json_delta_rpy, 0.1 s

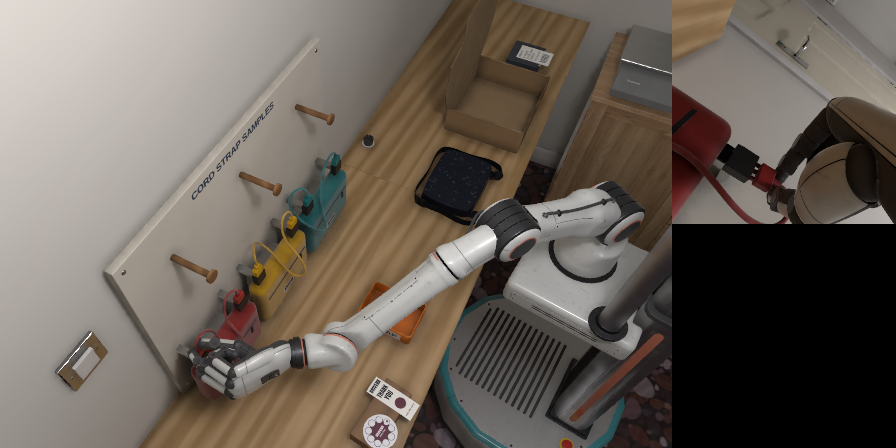R 632 783 252, 99 13 1, -13 99 2, 0, tips 21 54 175, 25 79 179, 9 61 101, -14 57 90, -30 56 81. Camera 115 1022 1368, 34 -48 -81, -82 -57 0

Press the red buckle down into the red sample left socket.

{"arm": {"position": {"x": 0.5, "y": -1.6, "z": -3.5}, "middle": {"middle_x": 0.0, "middle_y": -0.3, "middle_z": -1.0}, "ring": {"ring_x": 0.0, "ring_y": 0.5, "ring_z": -1.2}}}
